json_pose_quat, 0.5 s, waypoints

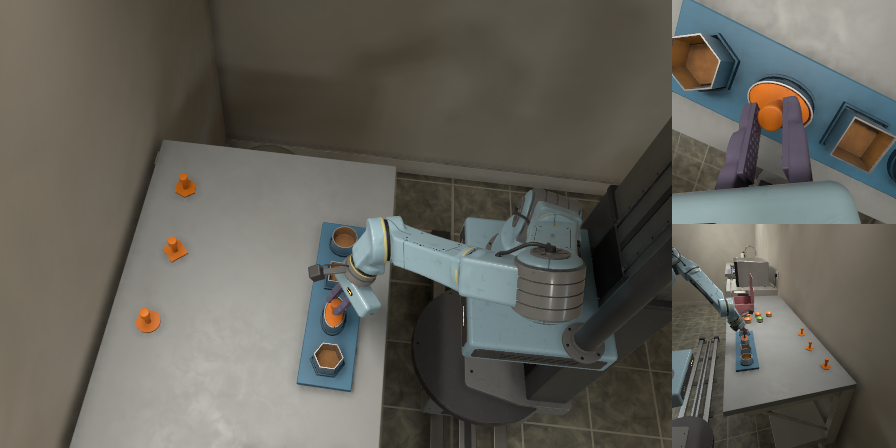R 477 184 93, 42 27 -87, 56 -83 1, 18. Base. Camera 498 733 1276, -1 -52 -85, -99 -8 6
{"arm": {"position": [0.477, 0.184, 0.093], "rotation": [0.069, -0.924, -0.282, -0.250], "gripper": 0.018}, "base": [0.000, 0.000, 0.000]}

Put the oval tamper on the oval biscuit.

{"arm": {"position": [0.477, 0.185, 0.080], "gripper": 0.010}}
